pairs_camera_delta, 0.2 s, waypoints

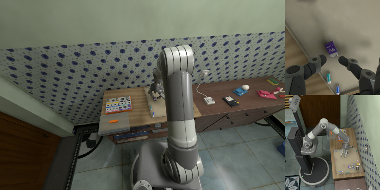R 125 15 929, 0 63 78, 95 25 -20, 29, tips 0 -27 176, 30 119 162, 0 25 178, -30 125 157. Base. Camera 1651, 0 -63 -78

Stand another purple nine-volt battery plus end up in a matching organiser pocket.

position x=+2 y=+1 z=-2 rotation rx=+0.1 ry=-5.7 rz=-7.1 grip=+1 thumb thumb_x=+0 thumb_y=+0 thumb_z=+0 index index_x=+0 index_y=+4 index_z=-4 middle middle_x=+0 middle_y=+1 middle_z=+0 ring ring_x=+0 ring_y=+0 ring_z=+0 | base forward=+0 left=+0 turn_left=+0.0
